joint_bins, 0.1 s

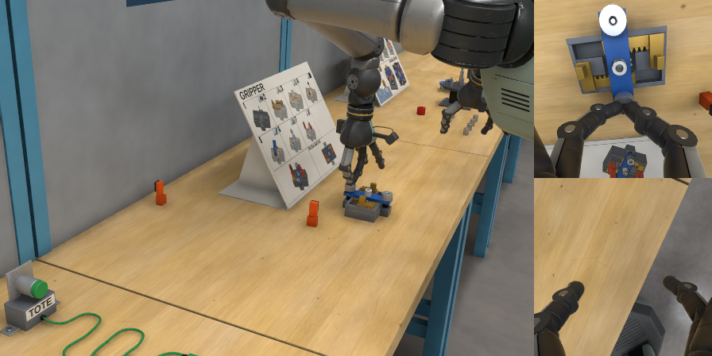R joints 108 41 -123 124 -72 -22 -73, 500 -248 144, 35 -18 -92, -44 -90 0, 89, tips 0 -54 146, 23 103 129, 0 53 147, -23 102 129. L joints 96 26 -118 107 -66 -2 104, 472 125 75, 0 2 -100, -42 91 2, 0, tips 0 11 144, 23 -102 130, 0 -8 145, -23 -102 130. Torso joints 831. Base. Camera -632 969 619, 81 -45 -37, -47 -88 4

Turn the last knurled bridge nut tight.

128 128 128 128 128 128 128 180 128 128 128 128 128 128 128 128 128 128 128 128 131 128 124 130 132 128 86 20 128 128 128 128 128 128 128 127 128 128 128 128 128 128 128 128
